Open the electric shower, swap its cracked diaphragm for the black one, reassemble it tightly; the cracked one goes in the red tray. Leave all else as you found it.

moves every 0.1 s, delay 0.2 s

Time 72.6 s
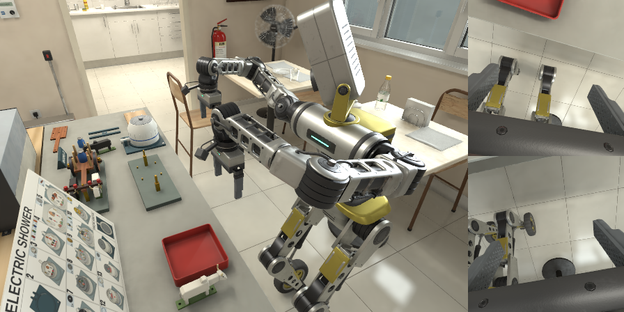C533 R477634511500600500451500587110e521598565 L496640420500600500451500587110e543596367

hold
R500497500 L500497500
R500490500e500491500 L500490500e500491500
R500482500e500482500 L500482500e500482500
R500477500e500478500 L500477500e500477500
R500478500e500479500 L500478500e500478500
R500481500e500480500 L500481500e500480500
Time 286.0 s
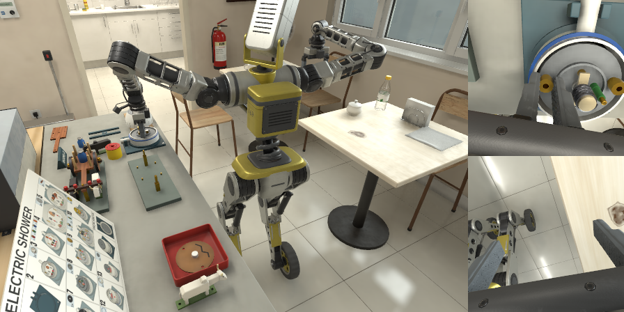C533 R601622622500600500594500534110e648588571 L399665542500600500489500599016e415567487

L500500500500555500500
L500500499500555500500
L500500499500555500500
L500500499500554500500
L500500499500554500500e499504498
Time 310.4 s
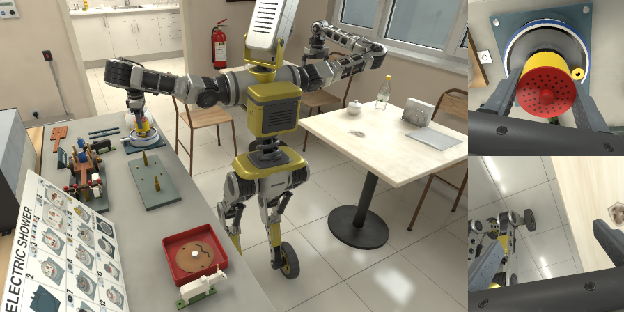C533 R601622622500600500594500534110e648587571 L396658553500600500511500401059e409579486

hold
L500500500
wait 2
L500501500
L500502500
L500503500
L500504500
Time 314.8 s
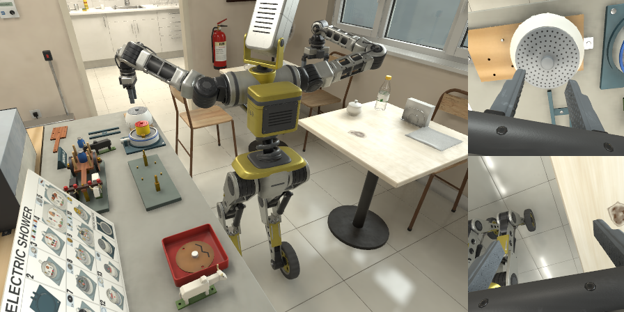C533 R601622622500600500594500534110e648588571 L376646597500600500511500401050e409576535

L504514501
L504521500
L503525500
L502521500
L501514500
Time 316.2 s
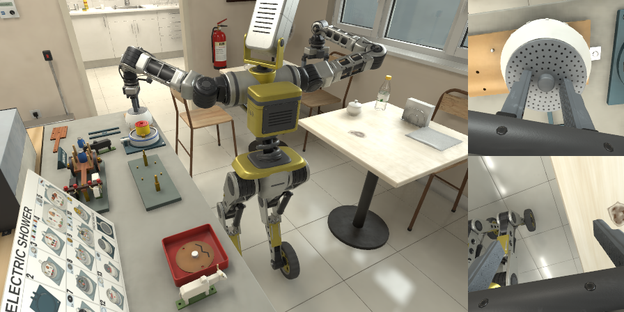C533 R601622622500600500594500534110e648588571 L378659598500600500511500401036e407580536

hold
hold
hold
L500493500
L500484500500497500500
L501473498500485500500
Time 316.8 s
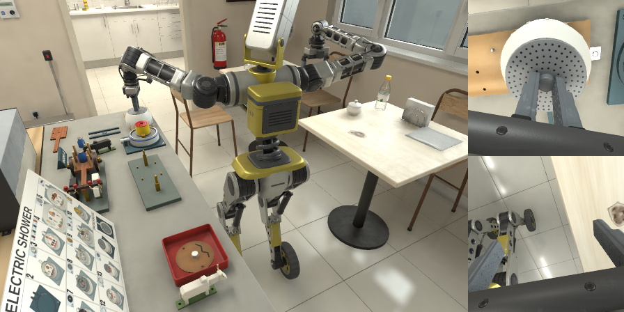C533 R601622622500600500594500534110e648588571 L378658598500600500511500401017e408580536

L502466497500472500500e506481495
L503464495500461500500e508477493
L504465492500454500500e508478491
L506468487500451500500e508478486
L508471482499451500500e505483480
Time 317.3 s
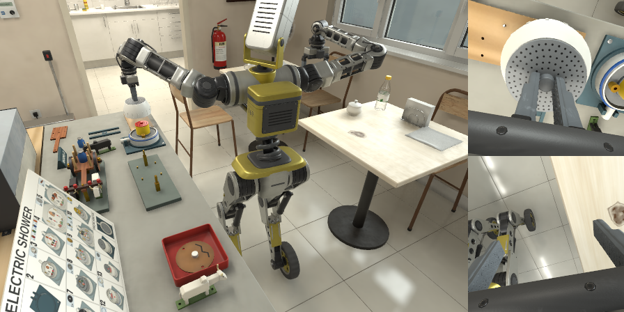C533 R601622622500600500594500534110e648587571 L379641595500600500562500422017e410570532

L510475478500451500500e503486474
L511480475500450500500
L512485472500450500500
L514490470500451499500
L514495469500451499500e511485471
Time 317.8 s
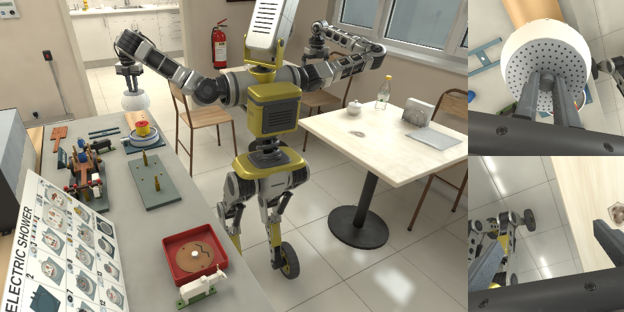C533 R601622621500600500594500534110e648588571 L383629584499600500600501493017e412563521

L514498469499451500500e513485472
L515499468499450500500e510492470
L515501468500450500500e511495469
L514503468500451500500e511497469
L514505469500453500500e511498471
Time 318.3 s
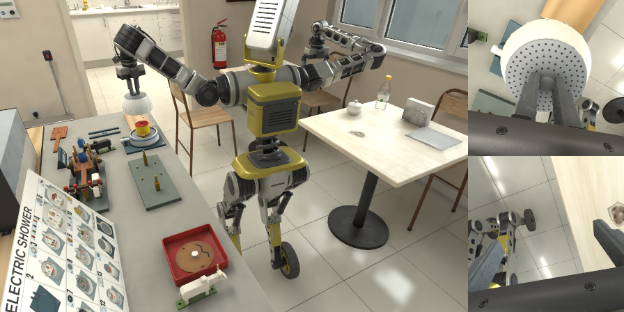C533 R601622622500600500594500534110e648588571 L391628565500600500559500581017e418556500

L513511473500464499500e507503475
L510518479500478499500e504503483
L505529488499490500500e498505495
L501536496e491508504
L500533500500499500500e490509506
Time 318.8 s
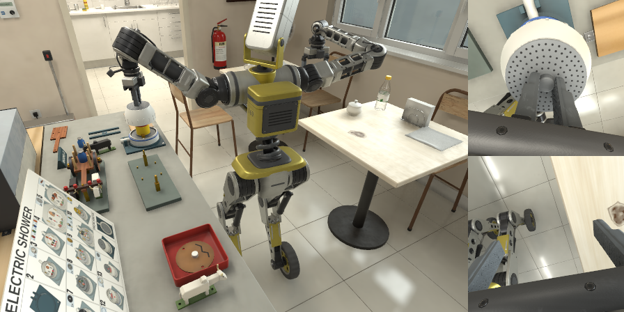C533 R601622621500600500594500534110e648588571 L396636552500600500507500600017e421557489

L500522501
L500511500
hold
hold
hold
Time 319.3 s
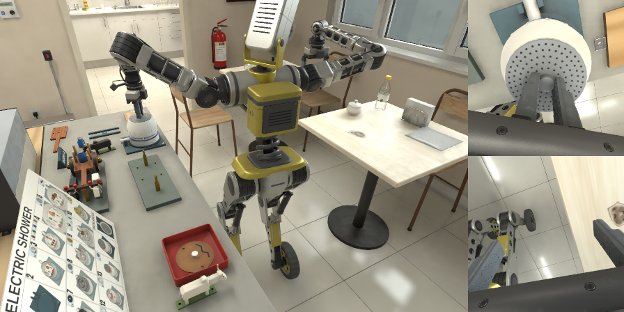C533 R601622622500600500594500534110e648588571 L396647552500600500506500600017e417560491

L501500500
L501502500
L500504500
L500504500
L500502500
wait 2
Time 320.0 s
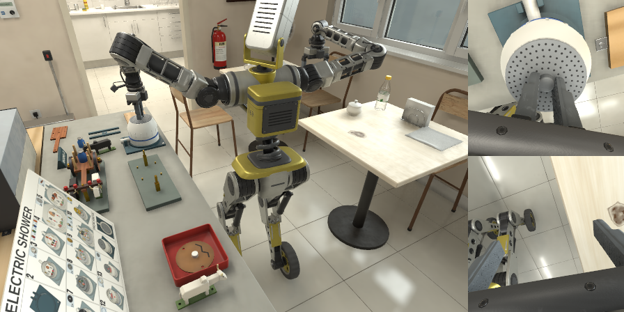C533 R601622622500600500594500534110e648588571 L396649552500600500506500600017e417560492

L500500500500523500500
L500500500500547500500e493515492
L500500500500556500500
L500500500500555500500
L500500500500555500500e494515493
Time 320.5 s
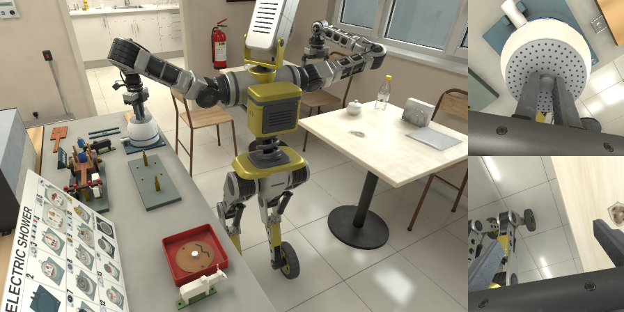C533 R601622621500600500594500534110e648588571 L396649552500600500557500582017e414566488

L500500500500556500500
L500500500500556500500
L500500500500556500500
L500500500500556500500e497511496
L500500500500555500500
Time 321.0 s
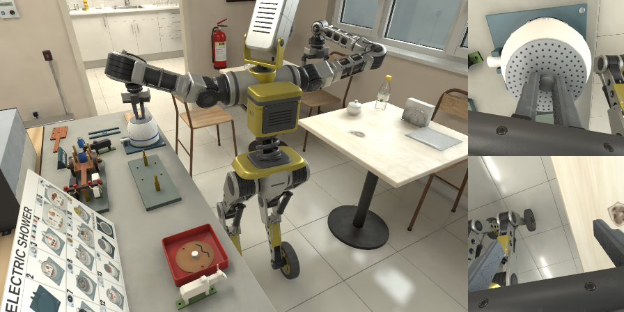C533 R601622622500600500594500534110e648588571 L396649552500600500600500492017e411574485

L500500500500555500500
L500500500500556500500
L501500500500556500500
L501500500500556500500e499505497
L501499500500556500500
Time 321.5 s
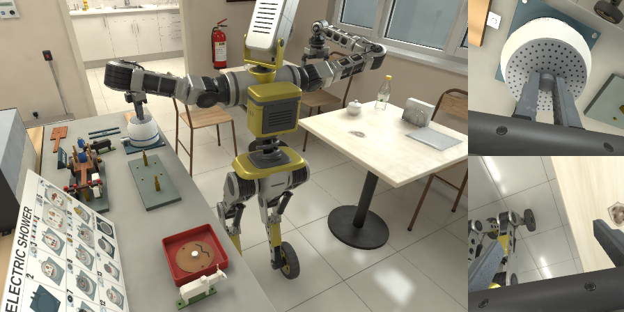C533 R601622622500600500594500534110e648588571 L396649552500600500544500410017e410580483

L500499500500556500500
L500499500500555500500
L500499500500555500500
L500499500500556500500
L500499500500552500500
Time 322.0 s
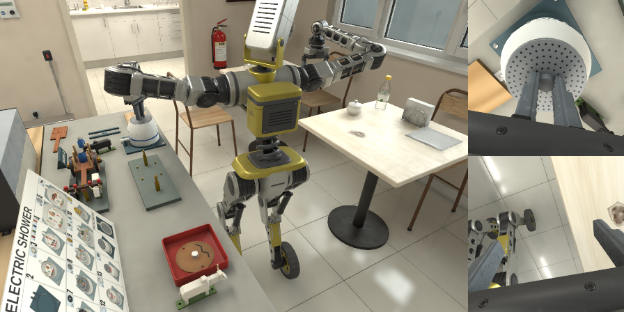C533 R601622622500600500594500534110e648588571 L396649553500600500454500411017e409583482

L500499500500533500500
hold
hold
L500499500500500500500
L500500500500497500517
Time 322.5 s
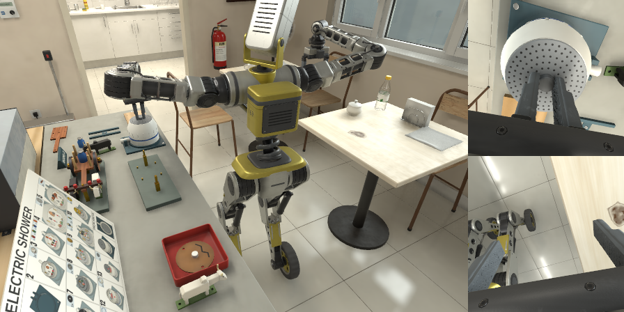C533 R601622622500600500594500534110e648588571 L396649553500600500411500453017e408585482

L500499500500478500500
L500499500500457500500
L500500500500447500500e502492501
L500501500500446500500
L501500500500446500500
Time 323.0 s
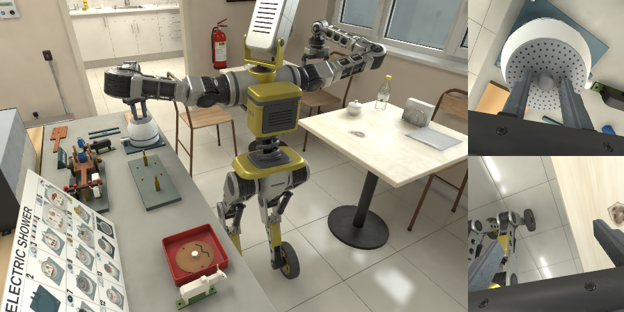C533 R601622622500600500594500534110e648588571 L396649553500600500447500415034e409583482

L500500500500446500500
L500500500500446500500
L500500500500446500500
L500500500500446500500e503488503
L500500500500445500500
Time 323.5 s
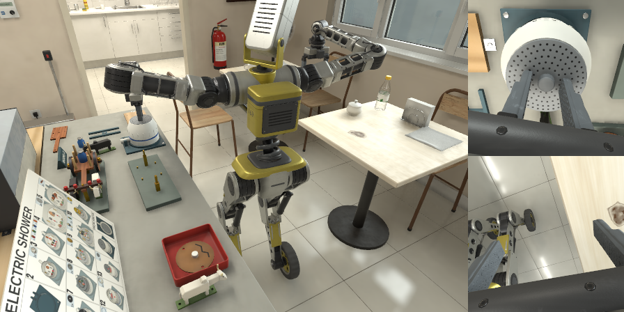C533 R601622622500600500594500534110e648588571 L396649553500600500543500410034e410580483

L500500500500445500500
L500500500500446500500
L500500500500446500500
L500500500500446500500
L500500500500446500500e505485505
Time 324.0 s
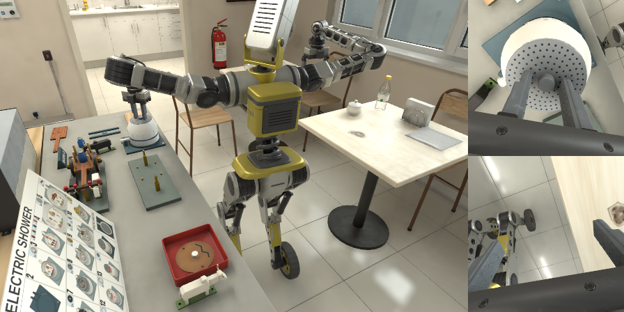C533 R601622621500600500594500534110e648588571 L396649553500600500599500489034e411574485

L500500500500446500500
L500499500500446500500
L500500500500449500500
L500500500500468500500
L500500500500492500466
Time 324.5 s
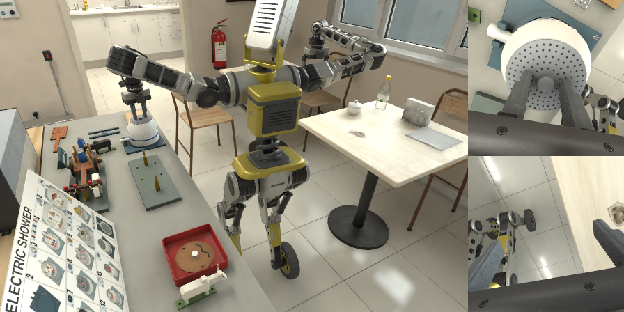C533 R601622621500600500594500534110e648588571 L396649552500600500564500577034e414567488

L500500500500521500500e499503498
L500501500500543500500
L500501500500553500500
L500501500500554500500
L500501500500554500500e496511495
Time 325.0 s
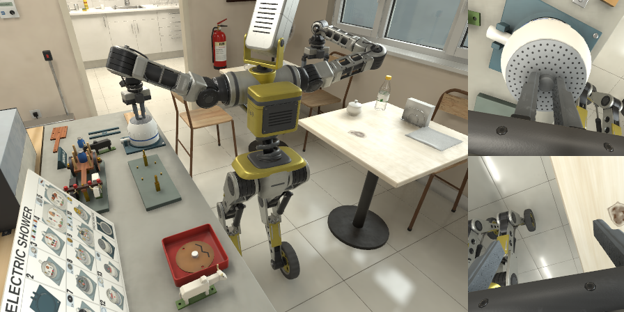C533 R601622621500600500594500534110e648588571 L396649553500600500590500544018e412571486

L500501500500554500500
L500501500500554500500
L500501500500554500500
L500501500500554500500
L500501500500554499500
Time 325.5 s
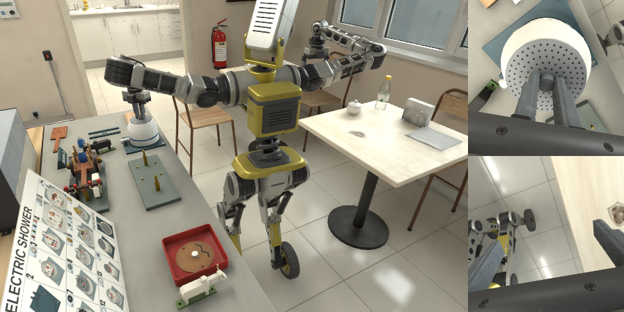C533 R601622622500600500594500534110e648587571 L396649553500600500585500448018e410577484

L500501500500554499500
L500501500500554500500
L500501500500555500500e499504500
L500501500500555500500
L500501500500554500500
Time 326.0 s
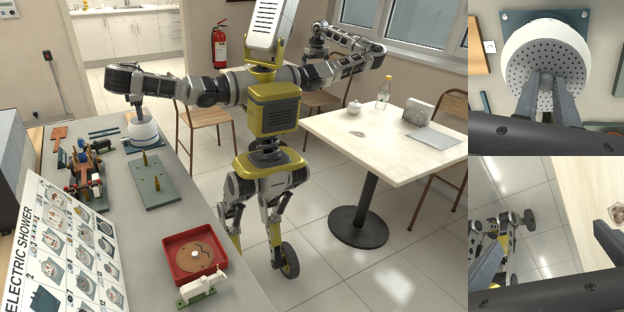C533 R601622621500600500594500534110e648588571 L396649553500600500500500400018e409581483

L500501500500554500500
L500501500500554500500
L500501500500550500500
L500501500500532500500
hold
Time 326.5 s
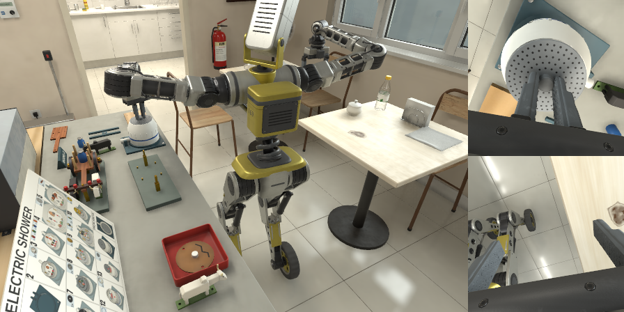C533 R601622621500600500594500534110e648588571 L396649552500600500417500445018e409584482

hold
hold
L500501500500477500516
L500501500500455500500
L500501500500446500500
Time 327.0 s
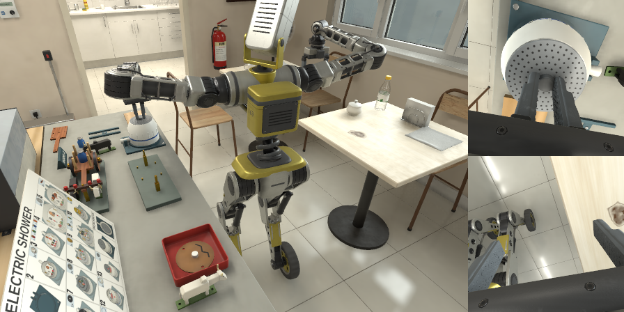C533 R601622621500600500594500534110e648588571 L396649552500600500413500451019e409585482

L500500500500446500500
L500500500500446500500e502492502
L500500500500445500500
L500500500500445500500
L500500500500446500500
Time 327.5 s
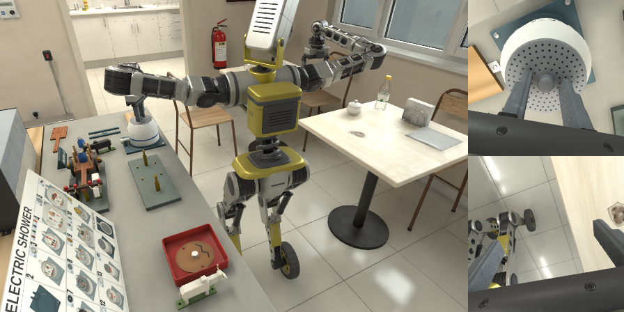C533 R601622622500600500594500534110e648588571 L396650552500600500504500400034e409581483

L500500500500446500500
L500500500500446500500e502490503
L500500500500446500500
L500500501500446500500
L500500500500446500500
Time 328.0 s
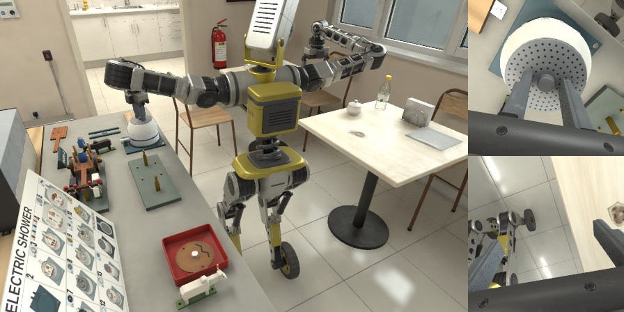C533 R601622621500600500594500534110e648588571 L396650552500600500581500442034e410578483

L500500500500445500500e504487505
L500500500500445500500
L500500500500446500500
L500500500500446500500
L500500500500450500500e505486507
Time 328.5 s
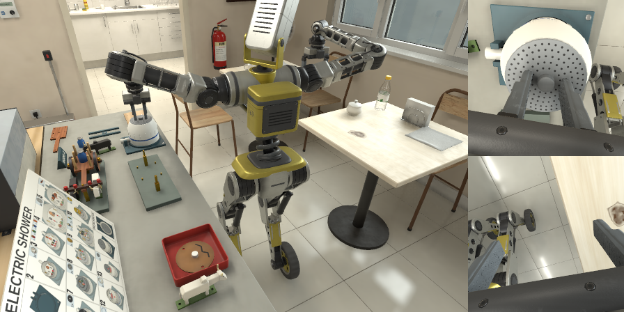C533 R601622622500600500594500534110e648588571 L396650552500600500588500548034e412571486

L499500501500468500500
L499500500500492500466
L500500500500521500500
L501501500500543500500
L500501500500552500500e495513495
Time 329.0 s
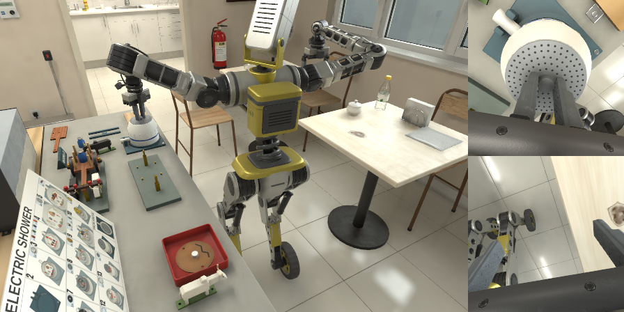C533 R601622622500600500594500534110e648588571 L396650553500600500566500575018e413568488

L500501500500554500500
L500501499500555500500
L500501499500554499500
L500501500500554500500
L500501500500554500500e498508498
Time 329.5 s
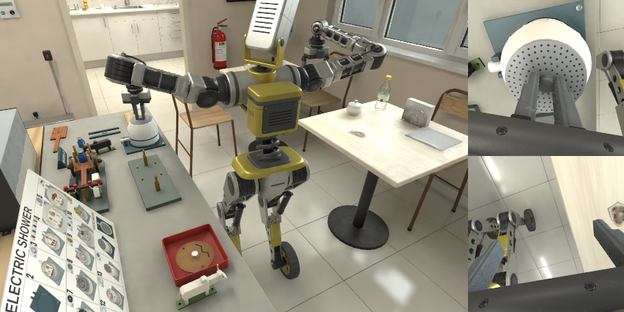C533 R601622622500600500594500534110e648588571 L396650553500600500599500485018e411576484

L500501500500554500500
L500501500500554500500
L500501500500554500500
L500501500500554500500
L500501500500554500500
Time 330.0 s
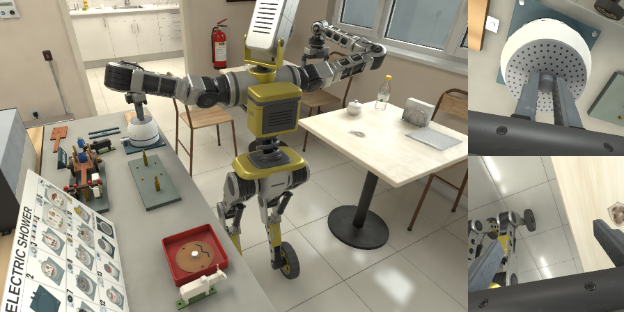C533 R601622621500600500594500534110e648588571 L396650553500600500540500408018e410580483

L500501500500554500500
L499501500500554500500e499503500
L499501500500554500500
L500501500500554500500
L500501500500551500500
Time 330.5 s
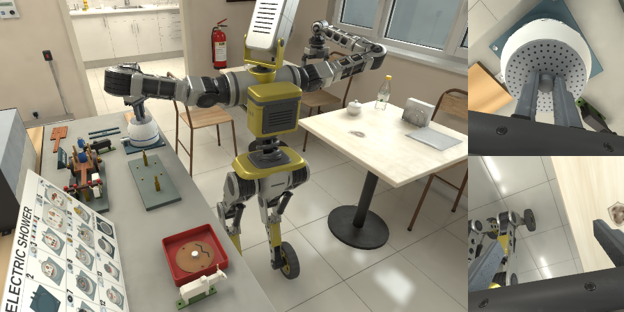C533 R601622621500600500594500534110e648588571 L396650552500600500444500417018e409583482

L500501500500532500500
L500501500500512500500
hold
hold
L500500501500477500540
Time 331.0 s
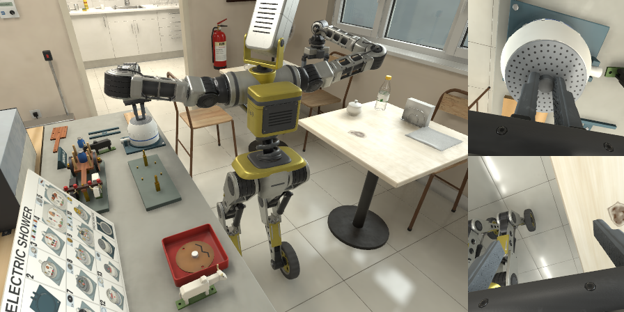C533 R601622621500600500594500534110e648588571 L396650552500600500411500454018e409585482

L500499501500455500540
L500499500500447500540
L500499499500447500540
L500500500499447500540
L500500500499448500513e501492503
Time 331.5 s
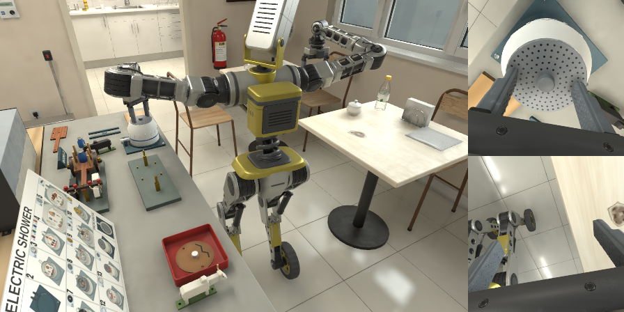C533 R601622621500600500594500534110e648588571 L396650552500600500463500407097e409583482

L500500500500448500500
L500499500500447501500
L500500500500447500500
L500500500500447500500
L500500500500447500500
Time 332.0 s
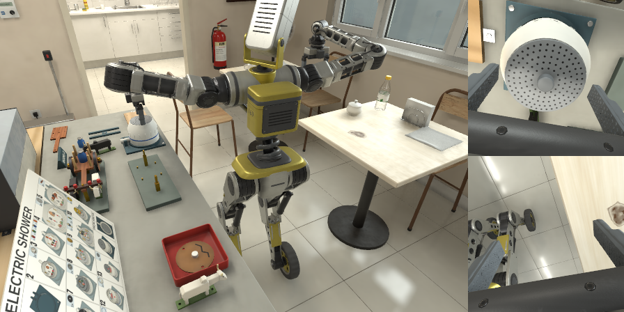C533 R601622621500600500594500534110e648588571 L396650552500600500549500413110e410580483

L500501500500451500500e502491504
L500507500500469500500
L500511500
L501512500500498500500
L500510500500500500500
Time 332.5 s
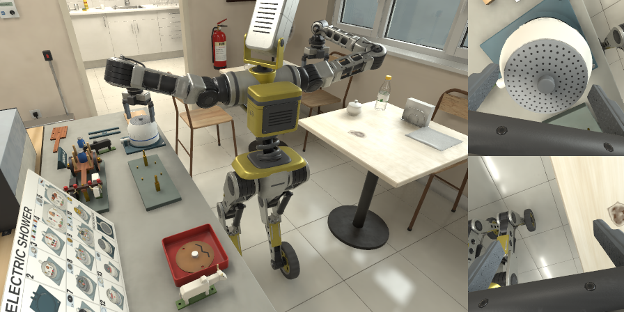C533 R601622622500600500594500534110e648588571 L396652552500600500596500471110e410577485

L500507500
hold
hold
L501505500500500499490
hold
hold
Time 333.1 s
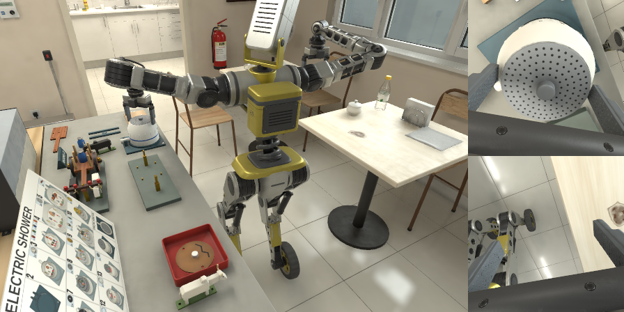C533 R601622621500600500594500534110e648588571 L396654553500600500596500472110e410577485

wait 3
L501505500500517500500
L501505500500534500500
L501505500499541500500
L501505500500541500500
L501505500500541499500
